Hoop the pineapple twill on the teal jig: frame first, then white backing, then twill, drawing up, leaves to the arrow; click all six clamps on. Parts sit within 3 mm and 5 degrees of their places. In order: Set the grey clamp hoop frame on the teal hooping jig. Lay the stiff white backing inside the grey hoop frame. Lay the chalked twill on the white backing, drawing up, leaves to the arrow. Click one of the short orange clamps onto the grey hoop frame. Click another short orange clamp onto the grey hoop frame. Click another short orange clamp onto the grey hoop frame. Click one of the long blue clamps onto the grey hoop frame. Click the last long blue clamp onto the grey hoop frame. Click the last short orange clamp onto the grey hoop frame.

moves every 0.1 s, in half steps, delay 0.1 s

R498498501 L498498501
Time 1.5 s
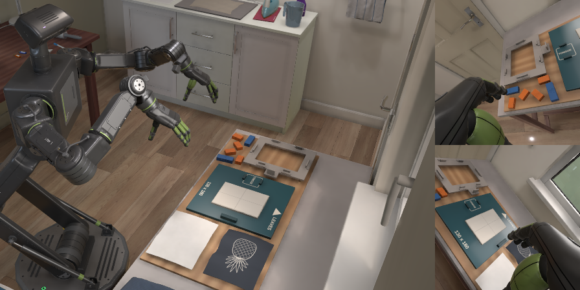C535 R471721568499600500600501496096t515488623i521606624m504606625r487607622l472604602e411703508 L495733656500600499400500504096t515512623i521394624m504394625r487393622l472396602e434721714

R498492501 L498492501
R498480501e501482502 L498480501e500482500
R498462501e501466502 L496464502e500466500
R496450502e504458503 L496450502e501458497
R496450502e503458501 L498450501e503456496
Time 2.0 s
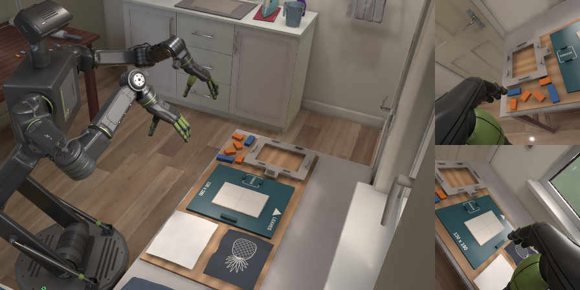C535 R471715567499600500600501496096t515488623i521606624m504606625r487607622l472604602e411699508 L495727656500600500400500504096t515512623i521394624m504394625r487393622l472396602e434716714

R498456501e501458502 L498456501e501458497
R498458501e500460500 L498458501e500460500
R498460501e500462500 L498460501e500462500
R496468500e500468500 L496468502e498468501
R496484500e499480498 L496484502e498480501
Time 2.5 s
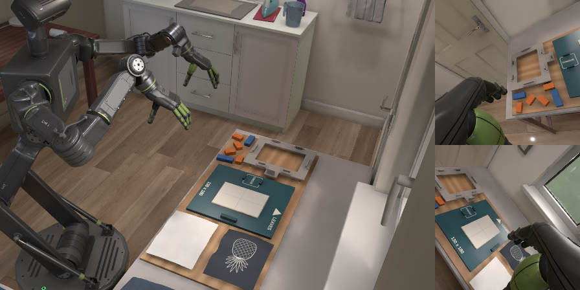C535 R471703567499600500600501496096t515488623i521606624m504606625r487607622l472604602e411687508 L495715656500600499400500504096t515512623i521394624m504394625r487393622l472396602e434705714

hold
R498500501
hold
hold
hold
B504500496
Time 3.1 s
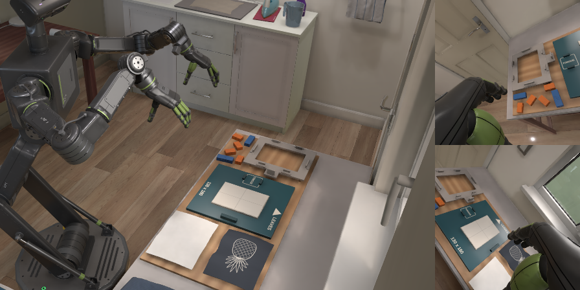C535 R471703567499600500600501496096t515488623i521606624m504606625r487607622l472604602e411685508 L495715656500600500400500504096t515512623i521394624m504394625r487393622l472396602e433702714

B512500486
B521500474
B530499464
B538498455
B544498448
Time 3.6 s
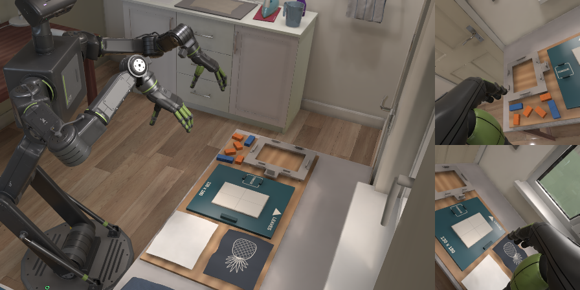C535 R474702559499600500599501489096t515488623i521606624m504606625r487607622l472604602e411685504 L505714645500600499401500511096t515512623i521394624m504394625r487393622l472396602e448702707

B547498444
B549498441
L493494499 B550498440
B548497442
B544497447
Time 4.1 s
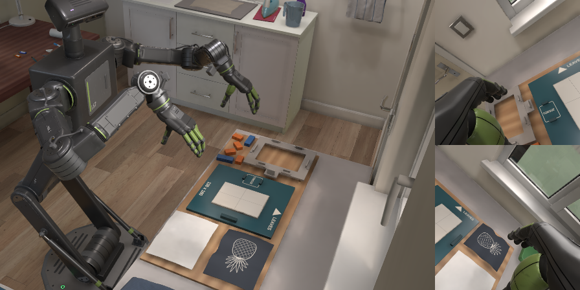C535 R484702530499600500595501468096t515488623i521606624m504606625r487607622l472604602e409685490 L533715608500600499405500533096t515512623i521394624m504394625r487393622l472396602e490702681

B539498453
B532499461
B524500471
B515500482
B506500492
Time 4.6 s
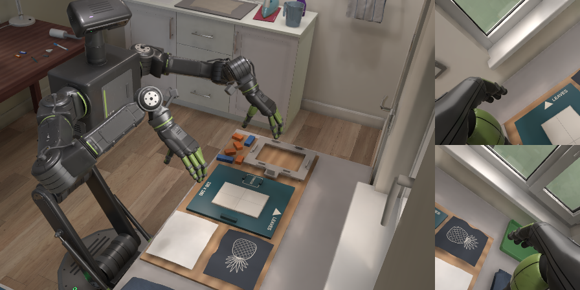C535 R487703506499600501588501453096t515488623i521606624m504606625r487607622l472604602e406685480 L547715575500600500412500548096t515512623i521394624m504394625r487393622l472396602e517702655

hold
hold
hold
hold
hold
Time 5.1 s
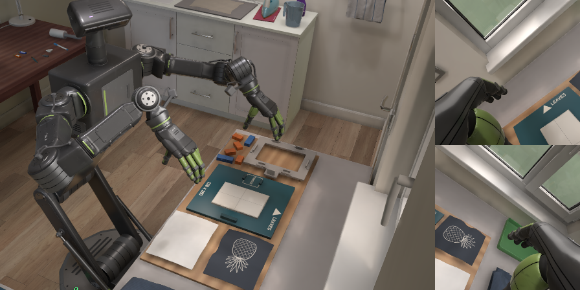C535 R485702505500600500587501451096t515488623i521606624m504606625r487607622l472604602e405685479 L547714573500600499413500549096t515512623i521394624m504394625r487393622l472396602e519702652

hold
hold
L496496505
hold
L499500503500502500500t500495501i500505501m500506500r500506500l500504502
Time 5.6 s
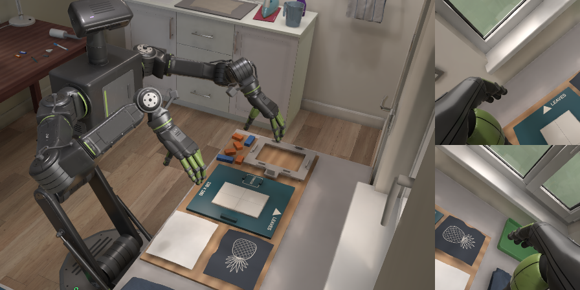C535 R486702505499600500587501451096t515488623i521606624m504606625r487607622l472604602e405685479 L548714572500600500413500549096t515512623i521394624m504394625r487393622l472396602e519702652

L504510507503508501500t500489501i500512501m500512500r500512500l500509505
L509524516505516502500t500488501i500514501m500512500r500512500
L512540527508528502500t500487500i500511500m500512500r500512500l501506503
L515554535509540504500t500488500i500511500m500512500r500512500l501509503
L520566541512548505500t500488500i500511500m500512500r500512500l500510502
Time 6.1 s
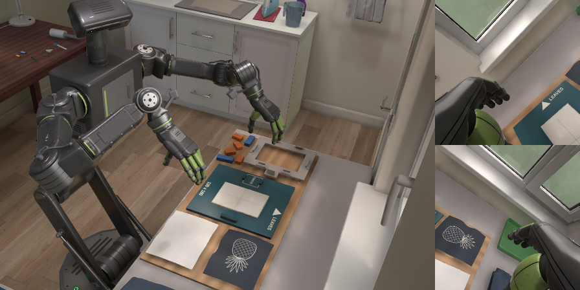C535 R486702505499600501587501451096t515488623i521606624m504606625r487607622l472604602e405685479 L550720575499600504420497560075t515498624i521410626m504408625r488407622l472405607e519705656

L523572547514552504500t500488500i500511500m500512500r500512500l500512501
L523576547514552504500t500489500i500512500m500512500r500512500l500512500
L522574545514552504500t500490500i500505500m500507500r500507500l500511500
L520574546514554504500t500498500i500506500m500505500r500505500l500505500
L520574546514554504500t500498500m500503500r500503500l500504500
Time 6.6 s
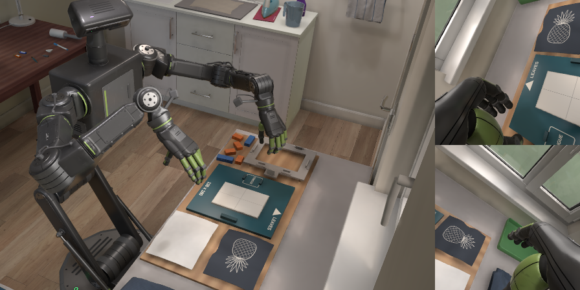C535 R486702505499600500587501451096t515488623i521606624m504606625r487607622l472604602e405685479 L556740588499599517457485589039t515480625i521426626m504426625r488426622l472424609e516711666

L520574546515554503500t500498499i500503499m500501499l500502500
L522574545515554503500t501486497i500507498m500504499
L519574544515554506500t500497500i500502500m500501500
L519572544514552504500t500492499i500505500m500503500
L516568539513548502500t499505502i500496501m500499501
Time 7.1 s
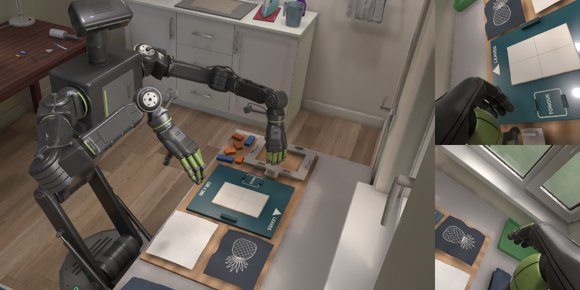C535 R486702505499600500587501451096t515488623i521606624m504606625r487607622l472604602e405685479 L563761601507596529506471596024t516471623i521433624m504431625r488429622l472427609e515715665

L512560530513542502500
L505544518510532501500
L500528509505522502500t500502500i500499500
L498512501
L498502501
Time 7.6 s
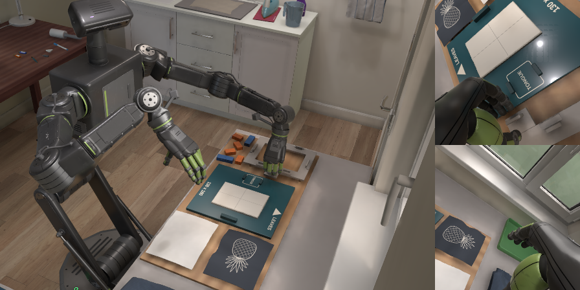C535 R486702505499600500587501451096t515488623i521606624m504606625r487607622l472604602e405685479 L566776607515593534539463585031t515476625i521430625m504430626r488429622l472427609e515718658

hold
hold
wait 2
L496496500
hold
L496496502500502500500
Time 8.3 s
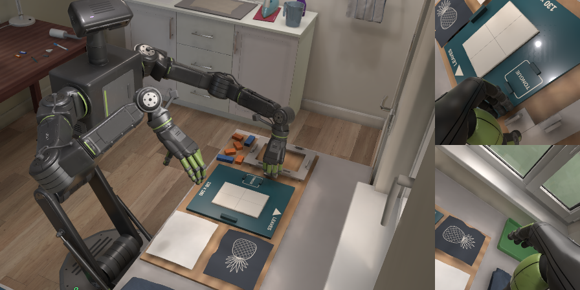C535 R486702505499600500587501451096t515488623i521606624m504606625r487607622l472604602e405685479 L566777607515593534539463584031t515476625i521430625m504430626r488429622l472427609e515718658

hold
hold
hold
L502504499501498497500t500494500i500505500m500506500r500505500l500505500
L505512497
L502520499500498500500t500494500i500505500m500506500r500505500l500505500
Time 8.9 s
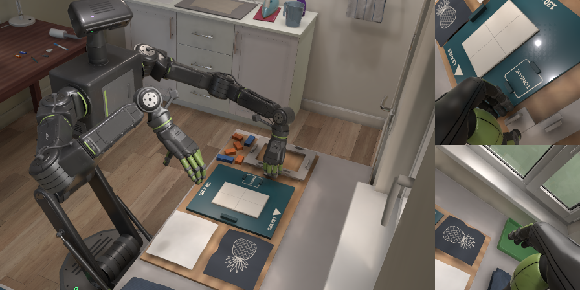C535 R486702505499600500587501451096t515488623i521606624m504606625r487607622l472604602e405685479 L567778607516593534539462584026t515473625i521432625m504433626r488432622l472430609e515718658

L498524501t500495500i500505500m500506500r500505500l500505500
L498520501t500496500i500505500m500506500r500505500l500505500
L498514501t500495500i500505500m500506500r500505500l500505500
L498506501t500495500i500505500m500506500r500505500l500505500
Lt500495500i500501500m500503500r500505500l500505500
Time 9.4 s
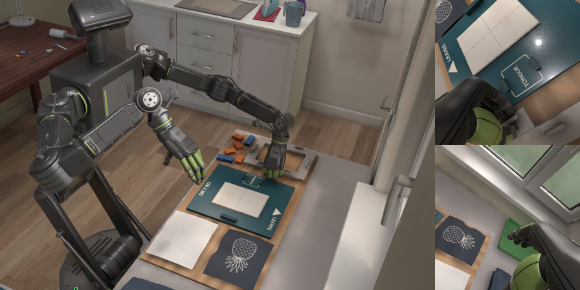C535 R486702505499600500587501451096t515488623i521606624m504606625r487607622l472604602e405685479 L567783607516593534538463584009t515466625i521440625m504442626r488439622l472438609e514720656

L496500502t500498500i500501500r500506500l500506500
Lt501490496i500505498m500503498r500506500l500506500
Lt502482492i500509496m500505497
Lt503475489i499513495m500506497
L498498501t503477490
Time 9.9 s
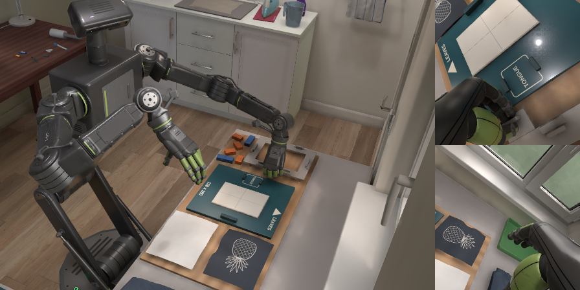C535 R486702505499600500587501451096t515488623i521606624m504606625r487607622l472604602e405685479 L567783607516593534539463584005t515463624i521441625m504445625r488447622l472446609e514720656

Lt502478491
hold
Lm501507497
L498494501
L498482501504500498500
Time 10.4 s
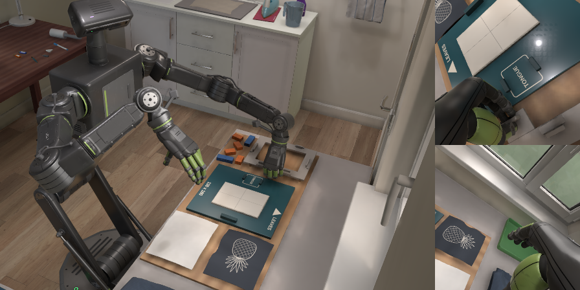C535 R486702505499600500587501451096t515488623i521606624m504606625r487607622l472604602e405685479 L567783607515593534539463585005t515462624i521441625m504444625r488448622l472446609e514721656

L498468501505500497500
L498456501507500496500
L497450499509500495500e509474500
L497454499509500495500e509472500
L497464499507500496500e505482497
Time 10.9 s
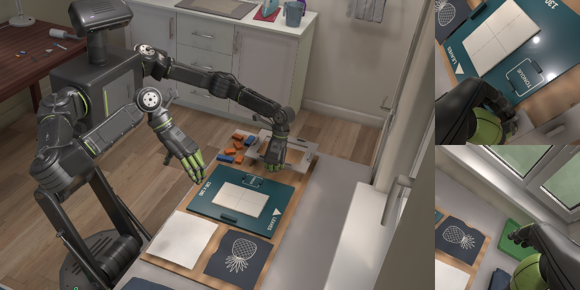C535 R486702505499600500587501451096t515488623i521606624m504606625r487607622l472604602e405685479 L567774607518591538538458583005t515463624i521441625m504444625r488448622l472446609e516717657

L497478499
hold
hold
hold
L498490501500494500500
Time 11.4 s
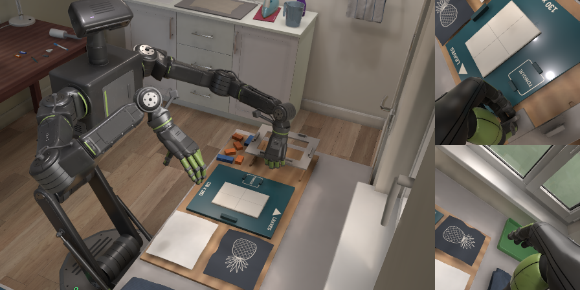C535 R486702505499600500587501451096t515488623i521606624m504606625r487607622l472604602e405685479 L567771607518590539538457582005t515463624i521441626m504444625r488448622l472446609e516715657

L497482499498488501500
L495486498498476501500
L494492497500464500500
L492496498502458499500
L492498498503454496500
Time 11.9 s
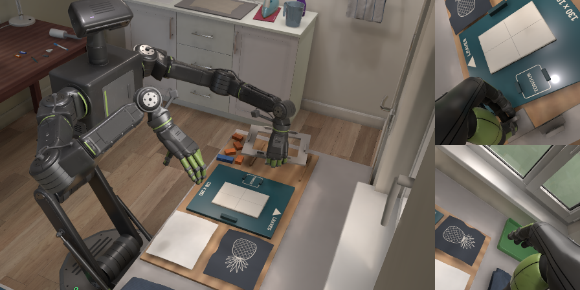C535 R486702505499600500587501451096t515488623i521606624m504606625r487607622l472604602e405685479 L566769606508591540519459589005t515463624i521441626m504444625r488448622l472446609e516715659

L492498498502454499500
L492496498502452499500
L492496498502452499500
L492496498502452499500
L492496498502452499500
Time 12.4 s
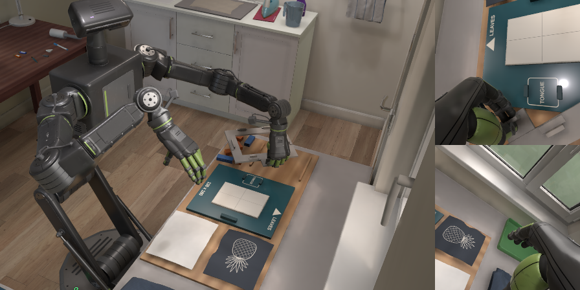C535 R486702505499600500587501451096t515488623i521606624m504606625r487607622l472604602e405685479 L564769605490591540478459588005t515463624i521441626m504444625r488448622l472446609e515716663

L492496498502454499500
L490496499502454499500
L490496499502452499500t503479491i500515494e498498508
L490496499503452501500
L490496499503452501500
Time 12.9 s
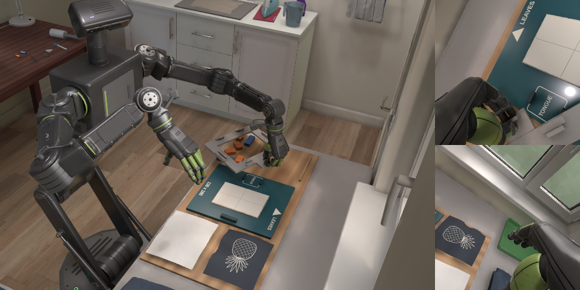C535 R486702505499600500587501451096t515488623i521606624m504606625r487607622l472604602e405685479 L561769604474591532441459570005t515463624i521441625m504444625r488448622l472446609e514718666

L488498499501452502500
L487496498500452500500
L487496498502452499500
L487496498501454502500
L486496499501454502500
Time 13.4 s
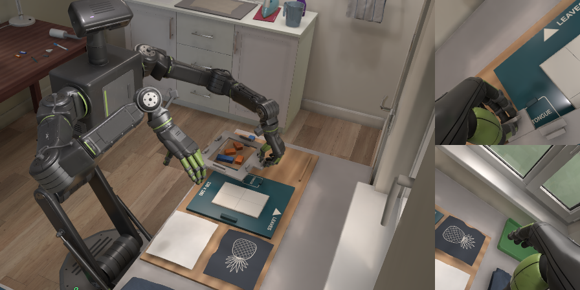C535 R486702505499600500587501451096t515488623i521606624m504606625r487607622l472604602e405685479 L558769603463591517416459537005t515463624i522442625m505444625r488448622l472446609e513719668

L483498498501452502500
L483498498501452502500
L482496496501452502500
L482496496501452502500e500500496
L481496499501452502500
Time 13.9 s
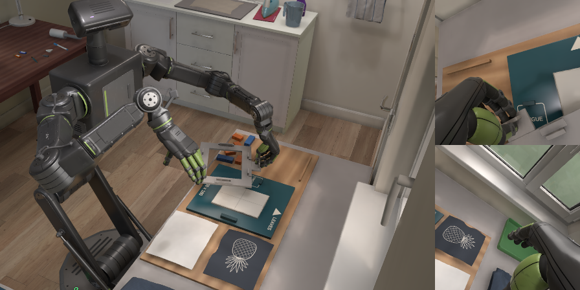C535 R486702505499600500587501451096t515488623i521606624m504606625r487607622l472604602e405685479 L554769602459591498409459496005t515463624i522442625m505444625r488448622l472446609e512722668

L483496498501454502500
L483500498500454500500
L487506500500452500500
L491510500501452502500t504478491
L494512501499454503500
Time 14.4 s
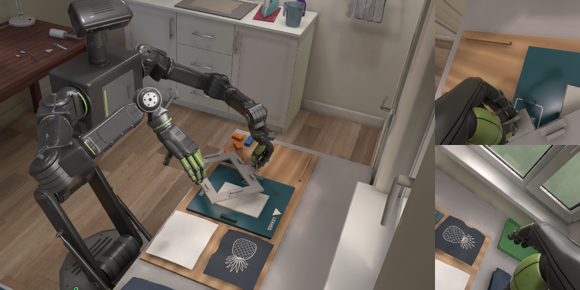C535 R486702505499600500587501451096t515488623i521606624m504606625r487607622l472604602e405685479 L550770601464591481420460456005t515463624i522442625m505444625r488448622l472446609e511724667

L495512503498454501500
L496514505498452501500
L497516504498452501500
L496514502498456501500
L495512503498462501500
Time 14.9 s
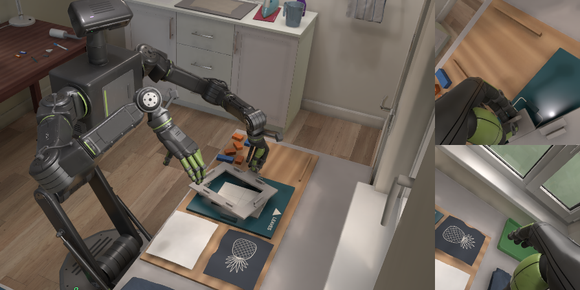C535 R486702505499600500587501451096t515488623i521606624m504606625r487607622l472604602e405685479 L550775600476591467447459426005t515463624i522442625m505444625r488448622l472446609e510729664

L496506502498472501500
L496504502498482501500
hold
hold
hold
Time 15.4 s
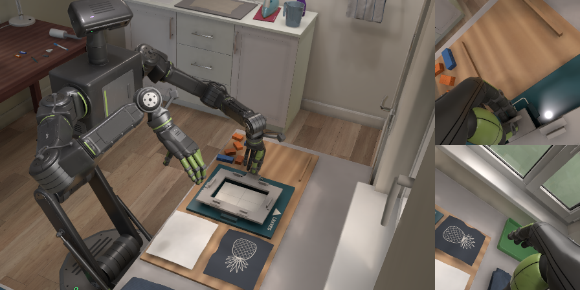C535 R486702505499600500587501451096t515488623i521606624m504606625r487607622l472604602e405685479 L550778601483591463462459417005t516463624i522442625m505444625r488448622l472446609e508731662

L499498503496498502500
L498500505496494502500
L498502505496492500500
L497502504496494500500
L497508504e500498504
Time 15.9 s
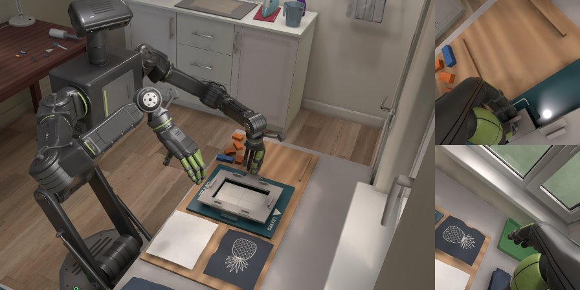C535 R486702505499600500587501451096t515488623i521606624m504606625r487607622l472604602e405685479 L550778601484591461466458416005t515463624i522442625m505444625r488448622l472446609e508732662

L497516504
L498516501
L498514501
L497506499502500499500
L496500497504500498500
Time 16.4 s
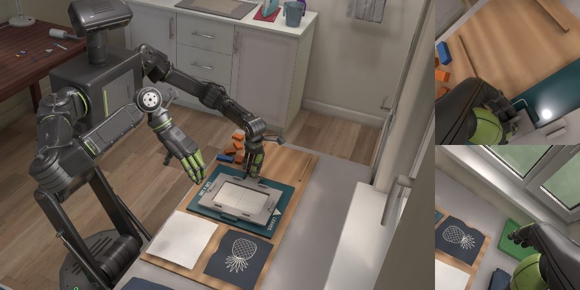C535 R486702505499600500587501451096t515488623i521606624m504606625r487607622l472604602e405685479 L550783601484591461466458416005t516463624i522442625m505444625r488448622l472446609e507733663

Lt504479492
L498496501500500500500
hold
hold
R496504497498510501500t500505501i500495501m500494500r500494500l500496502 L498496501500500500500t503484494i498511496m500505497
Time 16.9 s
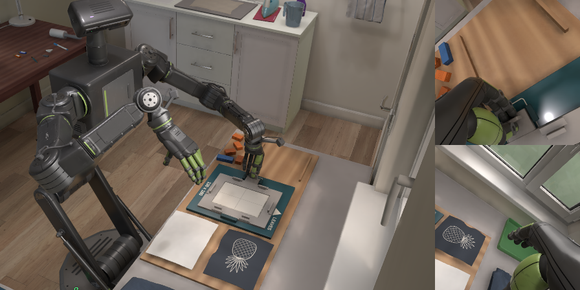C535 R486702505499600500587501451096t515488623i521606624m504606625r487607622l472604602e405685479 L550783601485592463466461415005t516463624i522442625m505444625r488448622l472446609e507733662

R491512491495524503500t500512501i500488501m500488500r500488500l500491505 Lt501494498i499504499m500502499
R485520485491540505500t500512501i500486501m500488500r500488500 L498494501t500501500i500499500m500499500r500499500l500499500
R482526480488552504500t500512500i500489500m500488500r500488500l501494503e517480507 L499490503t500503500i501497500m500497500r500497500l500497500
R481530478489560506500t500512500i500489500m500488500r500488500l501491503e516460509 L499478503499502498500r500497500l500497500
R479532477489566506500t500512500i500489500m500488500r500488500l501490502e523454513 L498464501500508496500i500499500
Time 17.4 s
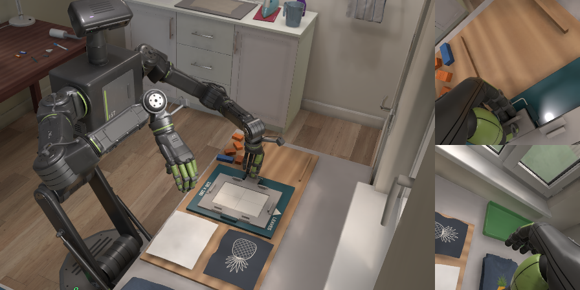C535 R483708500495600494566499425071t515504624i521589626m504590625r488590622l472595607e408683480 L550782601485592464465461415010t515466624i522440625m504442625r488446622l472444609e508733661

R477534478492570507500t500512500i500489500m500488500r500488500l500488501e529456516 L490454490499522489500m500498500r500497500l500497500
R475536479494570506500t500511500i500488500m500488500r500488500l500488500e530460518 L478452476499536482500r500494500l500494500
R474538485496570505500t500509500i500495500m500495500r500495500l500490500e532460521 L462468455500546479500
R473536487498570505500t500502500i500495500m500495500r500495500l500495500e531458524 L447484435499552478500
R473534492501570506500t500502500l500497500e531464524 L439494424500554475500i499500500l501499500
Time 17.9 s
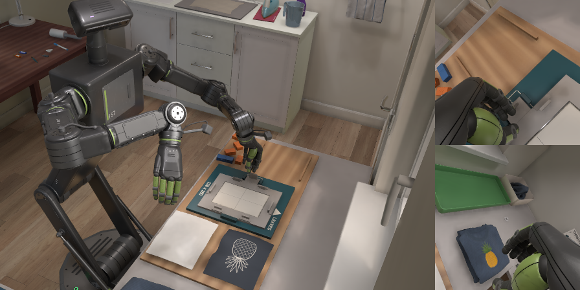C535 R476719495485599495506496400039t515520625i521574626m504574625r488574622l473576609e414671484 L544772593489594468436468430011t516466624i522440625m504440625r488439622l472438609e509730663

R473534496505570504500t500503499i500496499e529476521 L436496423500552475500
R474536498507570505500t501512498i500493499m500497499e527488517 L436496423498552476500
R476538502508570507500t500501500i500501500m500499500e526492515 L436498423498552476500
R478538505509568509500e526488518 L436500423498552476500
R480534509512568509500m500501500e523498513 L439498424498552476500
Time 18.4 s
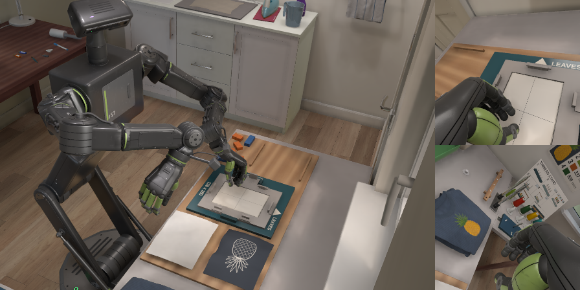C535 R469729495481597512442499419029t515526624i521569625m504571625r488572622l473574609e421665489 L527771572496596471405488472012t516466624i521440625m504440625r488439622l473437609e508732656

R482532510514568509500i500501500e516522500 L437498425498552476500
R483534511515568510500e510536493 L436496423500552475500
R484534513516566512500 L437498425500552475500
R487530514517566514500 L437500425498552476500
R491528514517566516500 L438500427498552476500e497492456
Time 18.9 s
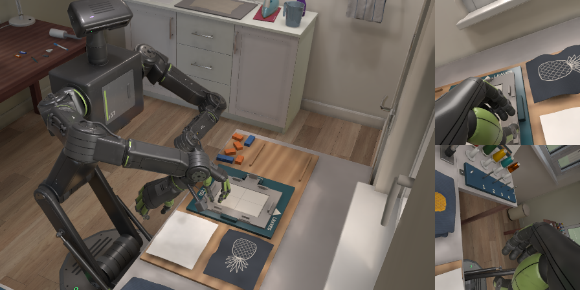C535 R465739498487593536404498471034t515522624i521571625m504571625r488572622l473574609e425670489 L510772550505596471403511521012t516466624i521440625m504440625r488439622l473437609e508733644

R495526516518566517500 L438498427498552476500e499486453
R497526515517564518500 L437498425498552476500e497488452
R499526514516564521500 L438498427499552478500
R502524512516564521500 L439498429498552476500
R504522512517564523500 L444504435498552476500
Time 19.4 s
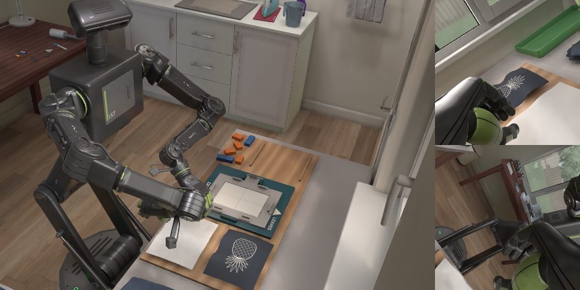C535 R465746502499584554407479531034t515522624i521571625m504571625r488572622l473574609e424682486 L493772529511594466430531564012t516466624i521440625m504440625r488439622l473437609e506730631

R506522511516564525500 L457520450499548478500e495486471
R509522509514562526500 L473534471498542480500e499490485
R512522505512562527500 L487536489500532487500
R513522502512562530500 L498530501500520491500
R512524501510562531500 L500516504500510496500
